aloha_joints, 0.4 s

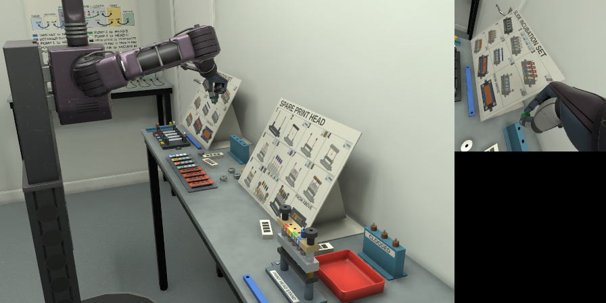R joints 106 19 -107 102 71 -53 61, 516 68 211, -1 0 -100, 85 53 -1, 2, tips 13 28 105, 14 48 106, 6 38 53, -8 35 47, -18 35 43. Torso joints 719. Base. Camera -73 -1426 559, 37 87 -33, 92 -40 -3
[1.858, 0.336, -1.869, 1.773, 1.236, -0.933, 1.060, 0.02, 0.013, 0.028, 0.105, 0.014, 0.048, 0.106, 0.006, 0.038, 0.053, -0.008, 0.035, 0.047, -0.018, 0.035, 0.043, 0.719, 0.000, 0.000, 0.000]

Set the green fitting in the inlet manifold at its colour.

[1.859, 0.336, -1.869, 1.777, 1.234, -0.934, 1.065, 0.00, 0.015, 0.039, 0.102, 0.015, 0.036, 0.101, 0.006, 0.038, 0.053, -0.008, 0.034, 0.048, -0.018, 0.035, 0.043, 0.719, 0.011, -0.114, -0.251]
